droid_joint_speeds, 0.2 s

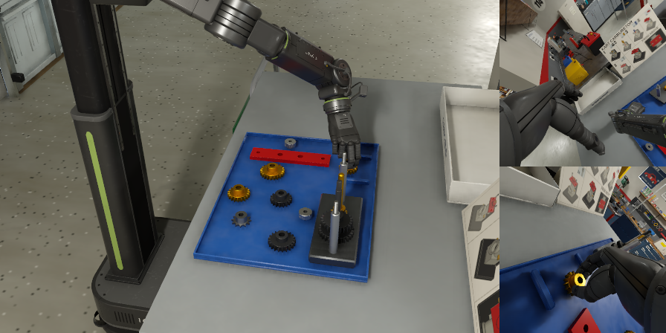R joints 68 10 -118 47 55 -71 126, 602 -194 31, 1 -4 -100, 42 -91 4, 18, tips 13 25 104, 20 55 105, 5 55 105, -8 34 49, -18 34 44. L joints 135 -1 -113 88 -80 68 -95, 500 -101 486, 0 0 -100, -100 0 0, 81, tips 13 10 103, 18 -89 104, 3 -90 105, -11 -90 102, -24 -88 86. Torso joints 887. Base. Camera 644 -1302 797, -20 79 -58, 98 22 -4

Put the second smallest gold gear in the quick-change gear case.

[0.21, 0.31, 0.04, 0.58, -0.02, -0.23, 0.18, 0.97, 0.000, 0.000, 0.000, 0.000, 0.000, 0.000, 0.000, 0.000, 0.000, 0.000, 0.005, -0.007, 0.000, 0.000, 0.000, 0.00, 0.00, 0.00, 0.00, 0.00, 0.00, 0.00, 0.00, 0.000, 0.000, 0.000, 0.000, 0.000, 0.000, 0.000, 0.000, 0.000, 0.000, 0.000, 0.000, 0.000, 0.000, 0.000, 0.000, 0.000, 0.000, 0.00]
